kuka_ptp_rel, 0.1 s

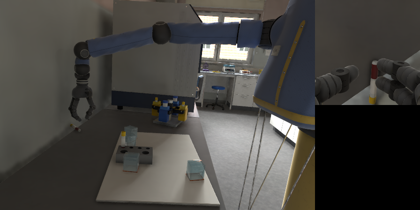R joints 91 24 -115 48 -71 17 77, 1011 -343 87, 0 0 -100, 76 64 0, 26, tips 0 -25 177, 15 24 178, -15 24 178. Torso joints 822. Base. Camera 677 844 463, -6 -97 -24, -100 5 7

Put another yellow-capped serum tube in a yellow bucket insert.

PTP_REL {A1 -0.85, A2 -1.28, A3 -0.50, A4 -2.97, A5 0.28, A6 0.98, A7 -1.26}
